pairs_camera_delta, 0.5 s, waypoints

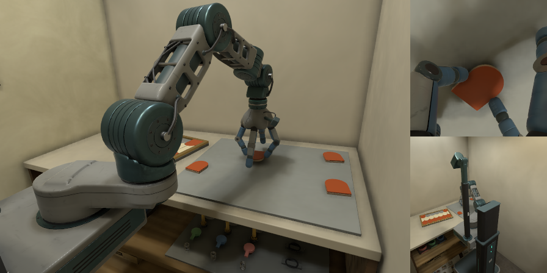R 181 55 850, 5 94 33, -91 -9 40, 51, tips 0 -34 157, 108 0 150, 0 36 157, -108 0 151. Base. Camera 379, -5 -94 -33

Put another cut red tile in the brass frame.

position x=-78 y=-36 z=+51 rotation rx=+0.9 ry=+2.0 rz=+2.0 grip=-15 thumb thumb_x=+0 thumb_y=+8 thumb_z=-3 index index_x=-10 index_y=+0 index_z=+6 middle middle_x=+0 middle_y=-13 middle_z=-4 ring ring_x=+9 ring_y=+0 ring_z=+5 | base forward=+0 left=+0 turn_left=+0.0
